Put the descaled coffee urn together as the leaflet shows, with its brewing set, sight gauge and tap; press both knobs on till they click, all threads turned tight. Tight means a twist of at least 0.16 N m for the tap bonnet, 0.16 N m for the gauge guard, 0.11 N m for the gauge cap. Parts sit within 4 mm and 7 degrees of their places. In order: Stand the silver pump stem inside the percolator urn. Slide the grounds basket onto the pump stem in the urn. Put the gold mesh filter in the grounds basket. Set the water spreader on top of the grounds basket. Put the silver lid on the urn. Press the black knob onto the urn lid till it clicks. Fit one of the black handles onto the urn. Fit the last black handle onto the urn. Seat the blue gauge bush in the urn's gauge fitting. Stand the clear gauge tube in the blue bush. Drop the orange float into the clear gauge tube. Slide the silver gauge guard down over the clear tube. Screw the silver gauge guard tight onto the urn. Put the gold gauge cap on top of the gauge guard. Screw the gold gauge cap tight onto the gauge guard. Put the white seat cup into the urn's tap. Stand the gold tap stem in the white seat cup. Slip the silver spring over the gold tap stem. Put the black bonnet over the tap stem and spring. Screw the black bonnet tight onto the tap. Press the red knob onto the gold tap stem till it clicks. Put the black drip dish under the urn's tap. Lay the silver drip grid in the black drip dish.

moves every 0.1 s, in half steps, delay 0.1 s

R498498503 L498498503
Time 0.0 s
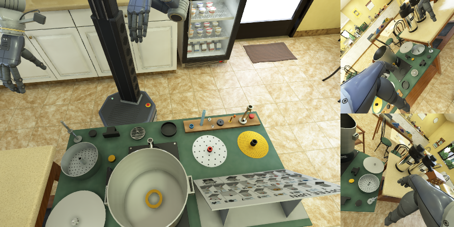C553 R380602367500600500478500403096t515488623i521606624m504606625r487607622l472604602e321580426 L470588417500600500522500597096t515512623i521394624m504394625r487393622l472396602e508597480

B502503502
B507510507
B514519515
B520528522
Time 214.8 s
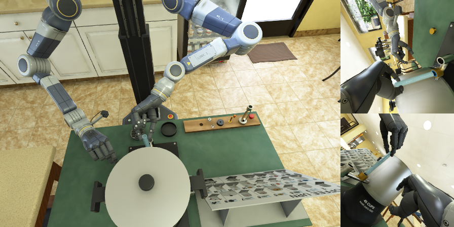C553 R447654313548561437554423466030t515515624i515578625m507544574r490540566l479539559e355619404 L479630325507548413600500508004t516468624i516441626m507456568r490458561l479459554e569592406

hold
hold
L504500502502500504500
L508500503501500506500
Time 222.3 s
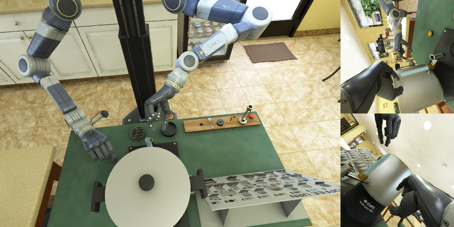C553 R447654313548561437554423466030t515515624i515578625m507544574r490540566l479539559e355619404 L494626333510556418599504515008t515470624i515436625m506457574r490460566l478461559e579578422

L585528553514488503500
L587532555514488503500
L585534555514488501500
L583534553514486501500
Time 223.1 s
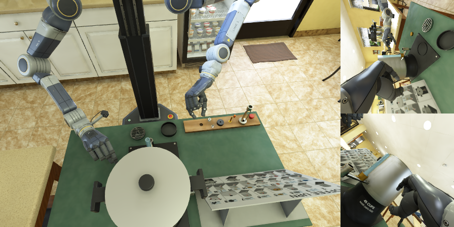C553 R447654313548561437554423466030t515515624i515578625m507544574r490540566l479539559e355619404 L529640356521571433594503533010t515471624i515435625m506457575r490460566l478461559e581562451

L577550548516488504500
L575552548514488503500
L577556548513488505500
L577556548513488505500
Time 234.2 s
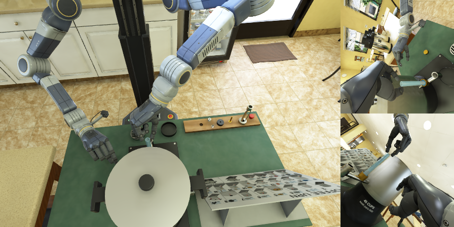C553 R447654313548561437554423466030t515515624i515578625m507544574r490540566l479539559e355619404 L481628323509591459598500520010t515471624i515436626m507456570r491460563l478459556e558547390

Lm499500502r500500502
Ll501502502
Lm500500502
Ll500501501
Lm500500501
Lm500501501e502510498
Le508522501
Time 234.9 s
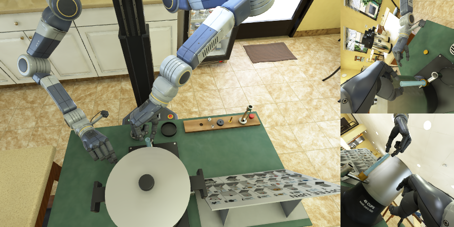C553 R447654313548561437554423466030t515515624i515578625m507544574r490540566l479539559e355619404 L481628323509591459598500520010t515471624i515435626m506456573r491460566l478461559e558547390

L500500502e512534501
L500494502e514530503
L500480502e510512505
L500464502
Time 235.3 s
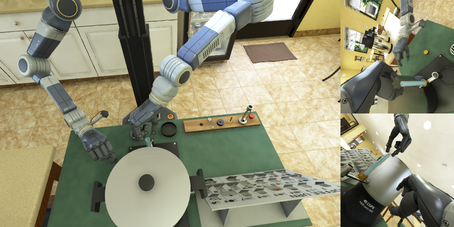C553 R447653313548561437554423466030t515515624i515578625m507544574r490540566l479539559e355619404 L481627323509591459598500520010t515471624i515435626m506456574r491460566l478461559e560552391

L500444502
L500430504e505480513
L500428504e509498511
L500436502e508510505
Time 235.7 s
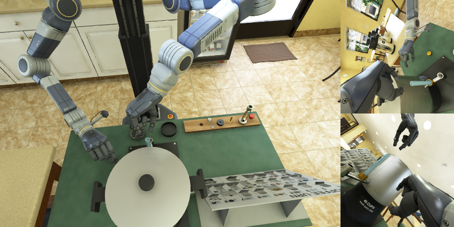C553 R447654313548561437554423466030t515515624i515578625m507544574r490540566l479539559e355619404 L480612323509591458598500520010t515471624i515435626m506456574r491460566l478461559e562549394

L502452500e506510503
L502470502e504510500
L500486502e502510498
hold
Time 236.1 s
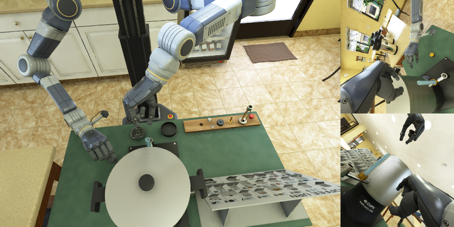C553 R447654313548561437554423466030t515515624i515578625m507544574r490540566l479539559e355619404 L481605323509591459598500520010t515471624i515435626m506456574r491460566l478461559e563551395

hold
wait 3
L498500504
L491498505498504502500
L485496506497506506500e500506498
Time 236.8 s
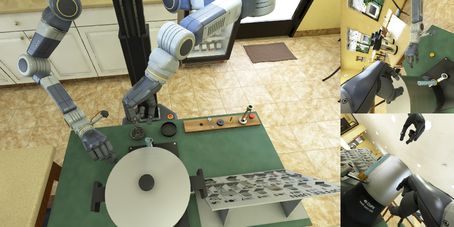C553 R447654313548561437554423466030t515515624i515578625m507544574r490540566l479539559e355619404 L480605323509591458598500520010t515471624i515435626m506456574r491460566l478461559e563551395

L481496508497508508500e500506498
L479494510495512510500e500510498
L473492511495514512500e502514498
L467490511492516515500e500516496
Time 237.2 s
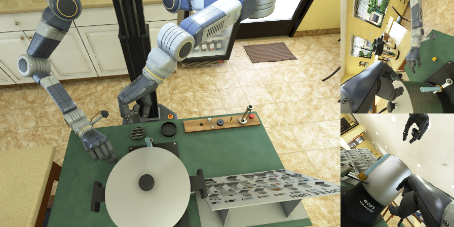C553 R447654313548561437554423466030t515515624i515578625m507544574r490540566l479539559e355619404 L474604325498589455599508511010t515471624i515435626m506456574r491460566l478461559e563553394

L463486510492518517500e502520496
L463482510490516519500e500518496
L461478510486516523500e502522498
L461476508483514524500e504528498
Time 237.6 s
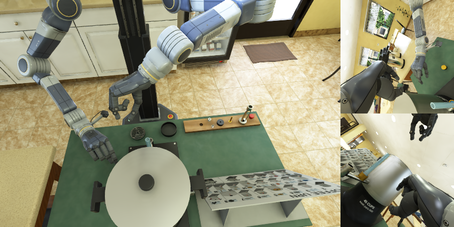C553 R447654313548561437554423466030t515515624i515578625m507544574r490540566l479539559e355619404 L465600326479584449597522497010t515471624i515435626m506456574r491460566l478461559e564556394

L463470504483512524500e504528498
L466466500481510526500e500528496
L470464495479506526500e500530496
L477462490477500526500e502534498
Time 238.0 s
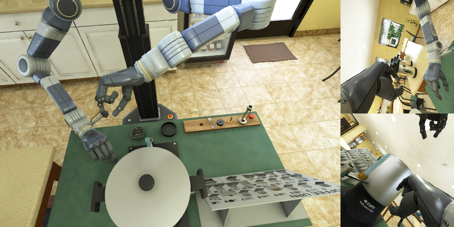C553 R447654313548561437554423466030t515515624i515578625m507544574r490540566l479539559e355619404 L458594326462572442592537487010t515471624i515435626m506456574r491460566l478461559e564560394

L483464486475494526500e502534500
L492466481475490524500e504534502
L501472474478484520500e498536498
L511478469480480516500e502536502
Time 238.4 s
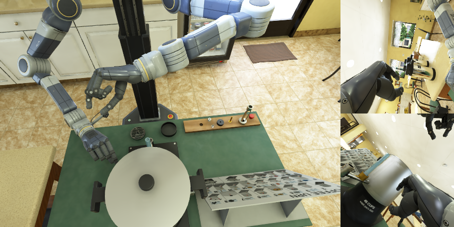C553 R447654313548561437554423466030t515515624i515578625m507544574r490540566l479539559e355619404 L454585321455553428585551484010t515471624i515435626m506456574r491460566l478461559e565566394

L519490470485476510500
L525500469487472505500
L529514469492470499500e498540502
L535528474497470492500e500534504
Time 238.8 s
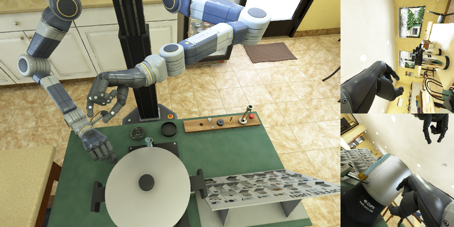C553 R447654313548561437554423466030t515515624i515578625m507544574r490540566l479539559e355619404 L460585312469542415584555497010t515471624i515435626m506456574r491460566l478461559e565575395

L536544480502472484500e498536504
L536558488508476479500e496536504
L538566498514480477500e497536508
L554564504524478480500e502538516
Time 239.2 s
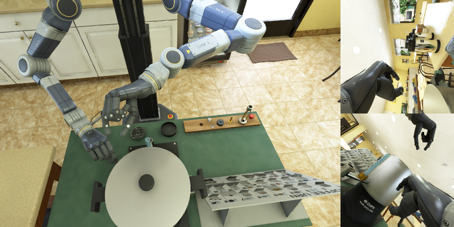C553 R447654313548561437554423466030t515515624i515578625m507544574r490540566l479539559e355619404 L470597309492550414589542516010t515471624i515435626m506456574r491460566l478461559e565584396

L578552506535474492500e509542529
L591538512542472506500e514544542
L592530522543476515500e513544548
L581524537544484517500e511544549
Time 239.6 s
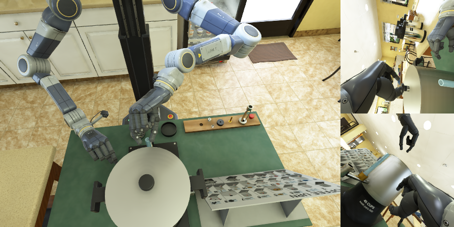C553 R447654313548561437554423466030t515515624i515578625m507544574r490540566l479539559e355619404 L489608312506573432583534544010t515471624i515435626m506456574r491460566l478461559e567594405

L565520549542492519500e507540547
L548512557538500520500e503540547
L535500564534508524500e497540544
L527490571528514525500e495538544
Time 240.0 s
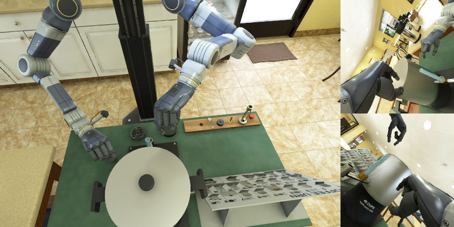C553 R447654313548561437554423466030t515515624i515578625m507544574r490540566l479539559e355619404 L499612323496588454578532554010t515471624i515435626m506456574r491460566l478461559e568601414

L528482575524518525500e497534546
L550482580520514518500e500526552
L579496575520500504500e508514561
L593512568521488492500
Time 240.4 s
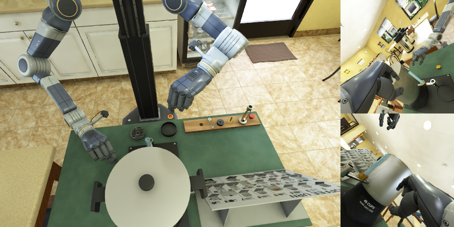C553 R447654313548561437554423466030t515515624i515578625m507544574r490540566l479539559e355619404 L508609340478593470578535552010t515471624i515435626m506456574r491460566l478461559e568609425

L594520564522484486500
L588518562520482486500
L578516561519482488500
L568514560519484488500
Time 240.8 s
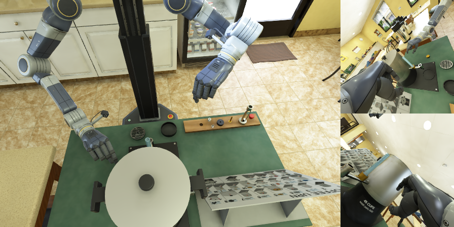C553 R447654313548561437554423466030t515515624i515578625m507544574r490540566l479539559e355619404 L530613356490598483572519566010t515471624i515435626m506456574r491460566l478461559e570609443

L558512556517484490500
L549510551515486492500
L539508546515488494500
L532506542513490493500e498498522
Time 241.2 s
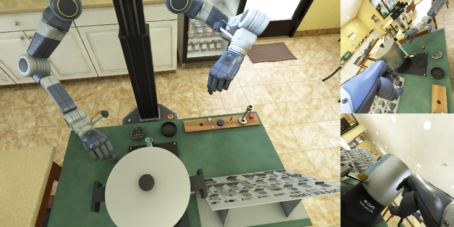C553 R447654313548561437554423466030t515515624i515578625m507544574r490540566l479539559e355619404 L541616366496600492566508574010t515471624i515435626m506456574r491460566l478461559e570608451

L524504535511492495500
L517502526506494497500
L512502519504496498500
L507500513504498498500
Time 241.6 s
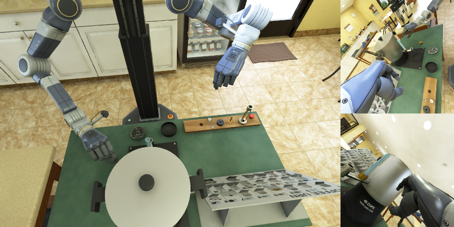C553 R447654313548561437554423466030t515515624i515578625m507544574r490540566l479539559e355619404 L546617374500600499562501578010t515471624i515435626m506456574r491460566l478461559e569608456

hold
L498498502500500500500
hold
hold
L502494502
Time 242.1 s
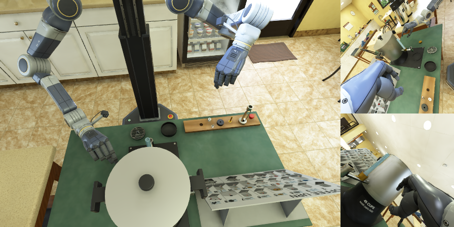C553 R447654313548561437554423466030t515515624i515578625m507544574r490540566l479539559e355619404 L547617374500600500562500579010t515471624i515435626m506456574r491460566l478461559e569608457

L504492504498500498500t500504500i500496500
L512498505496500496500t500508500i500492500
L521506506495500493500t500508500
L533516510491500489500
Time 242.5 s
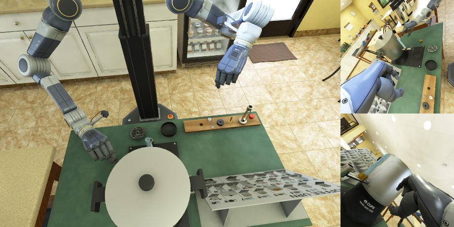C553 R447654313548561437554423466030t515515624i515578625m507544574r490540566l479539559e355619404 L549616375502600498562500579018t515476624i515430626m506456574r491460566l478461559e569607457

L547528513488500485500
L559544516486500480500e455544529
L569560517484500478500e430572515
L575568518480500476500e410588498
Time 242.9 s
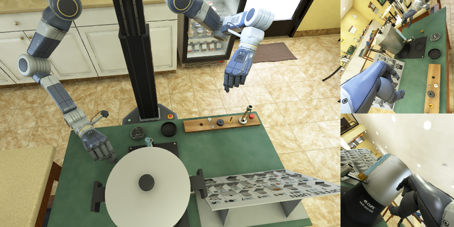C553 R447653313548561437554423466030t515515624i515578625m507544574r490540566l479539559e355619404 L563626377516598487562500579022t515479624i515428626m506456574r491460566l478461559e558618463

L575572518480500476500e403586484
L575572518483500474500e404572472
L573570518483500474500e413556467
L566564519484500478500e427542466
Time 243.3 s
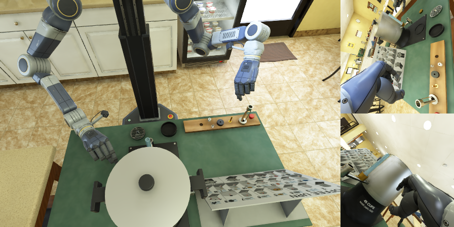C553 R447654313548561437554423466030t515515624i515578625m507544574r490540566l479539559e355619404 L578640380531592475562500579022t515479624i515427626m506456574r491460566l478461559e542632460

L559558516486500480500e445528468
L547550511490500483500e461518474
L535540510491500487500e472512479
L521528508495500491500e482508484
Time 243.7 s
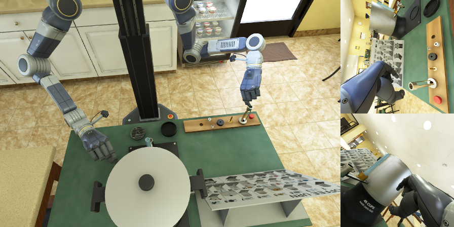C553 R447654313548561437554423466030t515515624i515578625m507544574r490540566l479539559e355619404 L591653383543583466562500579022t515479624i515427626m506456574r491460566l478461559e528639453

L512520505496500496500e487506489
L506512503e493504491
L500506500e495502493
Le496502496
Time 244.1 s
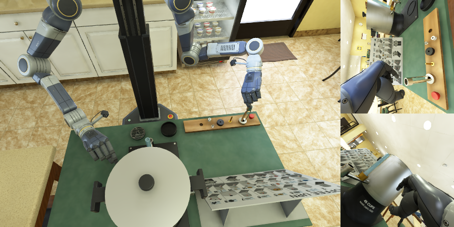C553 R447654313548561437554423466030t515515624i515578625m507544574r490540566l479539559e355619404 L593657383545582464562500578022t515479624i515427626m506456574r491460566l478461559e526640450

L500500502
hold
hold
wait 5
L498510504
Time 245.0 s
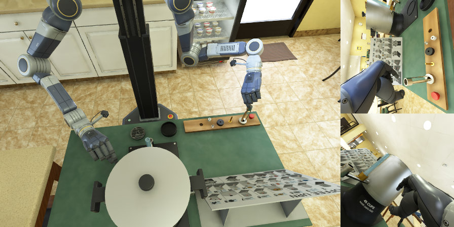C553 R447654313548561437554423466030t515515624i515578625m507544574r490540566l479539559e355619404 L593657383545582464562500579022t515479624i515427626m506456574r491460566l478461559e526640450

L495520506
L495524506e479506488
L496524504
L498524502
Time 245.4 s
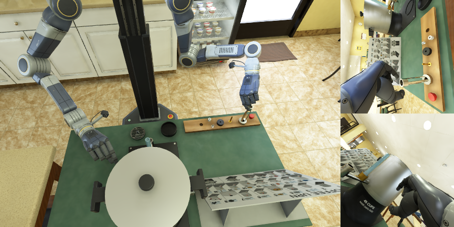C553 R447654313548561437554423466030t515515624i515578625m507544574r490540566l479539559e355619404 L592662383545582464562500578022t515479624i515427626m506456574r491460566l478461559e522641448

L500520504
L500510502500498498500
hold
L498498502500500500500
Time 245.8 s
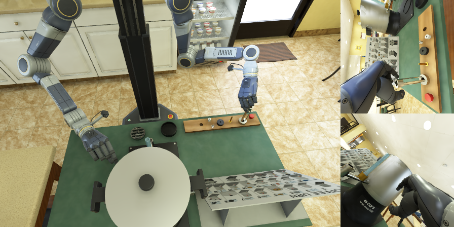C553 R447654313548561437554423466030t515515624i515578625m507544574r490540566l479539559e355619404 L592665383546582465561500579022t515479624i515427626m506456574r491460566l478461559e521641448

Lt500496500i500505500
Lt500495500i500506499
Lt500495500i500506499
Lt500496500i500505500
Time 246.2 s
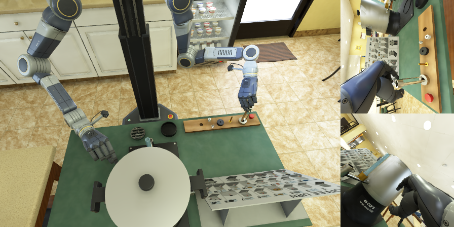C553 R447654313548561437554423466030t515515624i515578625m507544574r490540566l479539559e355619404 L592665384546582465561500579016t515476624i515432625m506457574r491460566l478461559e521641448

Lt500496500
Li500504500
Lt500496500
Lt500497499i500504499
Lt501493498i501509498m500500498r499499498l501500499
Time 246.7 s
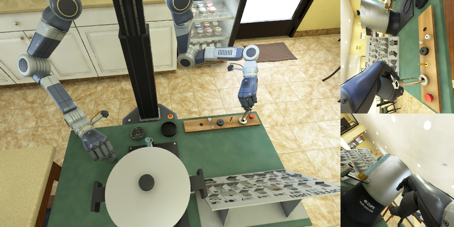C553 R447654313548561437554423466030t515515624i515578625m507544574r490540566l479539559e355619404 L592665384545582465561500579011t515472625i515435626m506457574r491460566l478461559e521641448

Lt501488497i502514496m500500497r500500497l501499497
Lt501488497i502513496m500500497r500500497
Lt501487497i502513496m500500497r500500497l501500497
Lm500500497r500500497l500500498
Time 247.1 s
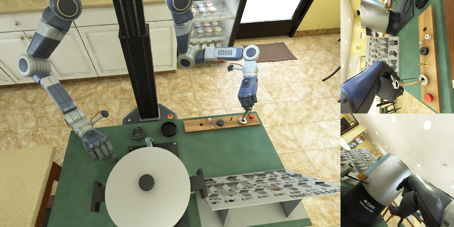C553 R447654313548561437554423466030t515515624i515578625m507544574r490540566l479539559e355619404 L592665384545582465561500579010t515471624i515437625m507456570r490460562l479460556e521641448

Lm500500497r500500497l500500498
hold
Lm500500497r500499497l500499498
L498494500e499500492
L494488499e499502490
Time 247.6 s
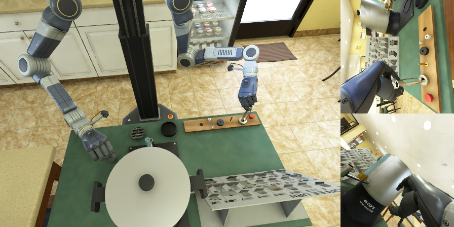C553 R447654313548561437554423466030t515515624i515578625m507544574r490540566l479539559e355619404 L592665384545582465561500579010t515471624i515437625m507456567r490460559l479460554e521641448

L487478495500502500500m500500497r499499498l500499498e497502494
L477470490
L463460484500504500500
L452452477500506500500m500499499r500498499
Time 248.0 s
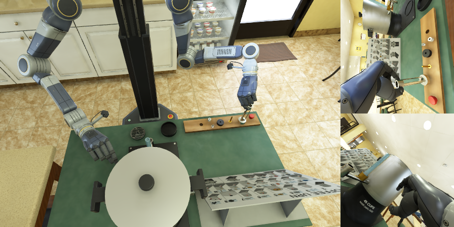C553 R447654313548561437554423466030t515515624i515578625m507544574r490540566l479539559e355619404 L588660381545582464562500578010t515471624i515437625m507456563r490458556l478458551e520642446

L439444469500508500500
L429440464500508500500
L426436462500508500500
L424434462500508500500
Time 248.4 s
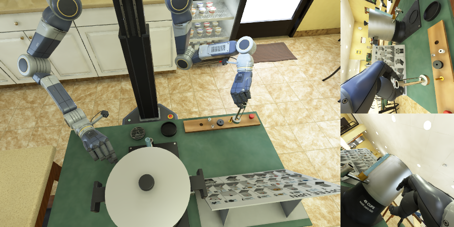C553 R447654313548561437554423466030t515515624i515578625m507544574r490540566l479539559e355619404 L577649375543582462566499575010t515471624i515437625m507455562r490457556l478458551e518642445

L424434462498508500500
L422434460498510502500
L422436460500510502500
L422436460500508500500e556486484
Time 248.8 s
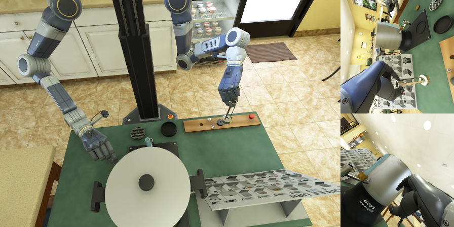C553 R447654313548561437554423466030t515515624i515578625m507544574r490540566l479539559e355619404 L560635366541582460571500571010t515471624i515437625m507455562r490457556l478458551e522641444

L422438460500508500500
L420438459498510502500
L418440459498510502500
L418444459498508500500
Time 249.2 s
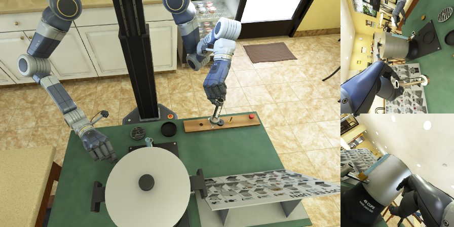C553 R447654313548561437554423466030t515515624i515578625m507544574r490540566l479539559e355619404 L540619355538582457576499565010t515471624i515437625m507455562r490457556l478458551e539635434

L416448457498508500500
L414450457500510502500
L412452456500510502500
L412454454498508500500
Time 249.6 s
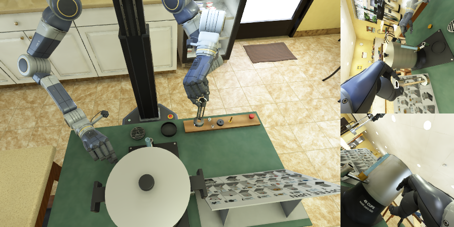C553 R447654313548561437554423466030t515515624i515578625m507544574r490540566l479539559e355619404 L521608345535582455580499560010t515471624i515437625m507455562r490457556l478458551e547625416

L412456454498508500500
L410456456500510502500e493444413
L412456456500510502500
L416458457498508500500
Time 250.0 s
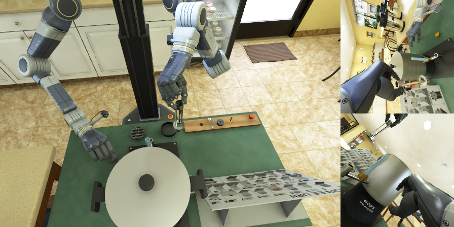C553 R447654313548561437554423466030t515515624i515578625m507544574r490540566l479539559e355619404 L504600336532582453583499555010t515471624i515437625m507455562r490457556l478458551e547616400

L424464462498508500500
L433472467498508502500
L448480474498506502500
L462488482
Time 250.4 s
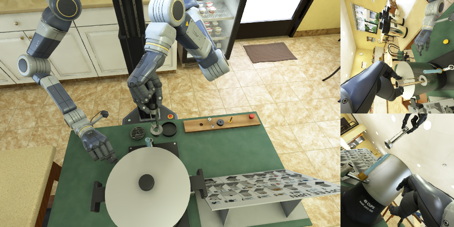C553 R447654313548561437554423466030t515515624i515578625m507544574r490540566l479539559e355619404 L485592326529582451587499550010t515471624i515437625m507455562r490457556l478458551e538604384

L475496489500502500500
L487500495t500487496
L496504500498502500500
L500506504
